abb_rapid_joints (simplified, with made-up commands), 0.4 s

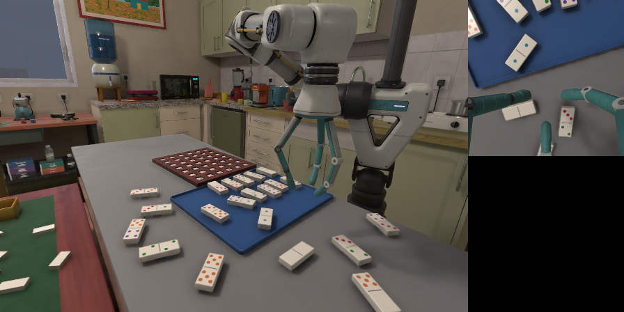R joints -41 147 56 93 -58 80 110, 565 -105 123, -1 0 -100, -47 88 0, 48, tips 0 -30 200, 26 15 200, -26 15 200. Torso joints 205. Base. Camera 1035 11 330, -80 -52 -30, -55 84 2
MoveAbsJ [-40.7,147.4,56.1,92.7,-58.5,79.9,109.6], v10, fine, tool0;
g_MoveTo 47.5;
Set_thumb [0.0,-30.0,199.6];
Set_index [26.3,15.1,199.5];
Set_middle [-26.1,15.1,199.6];
Set_torso [204.7];
Set_base [0.0,0.0,0.0];

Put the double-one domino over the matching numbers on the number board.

MoveAbsJ [-34.9,146.7,54.4,95.6,-56.7,78.9,110.3], v60, fine, tool0;
g_MoveTo 47.4;
Set_thumb [0.0,-30.8,199.7];
Set_index [26.6,14.5,199.7];
Set_middle [-25.9,15.6,199.7];
Set_torso [178.3];
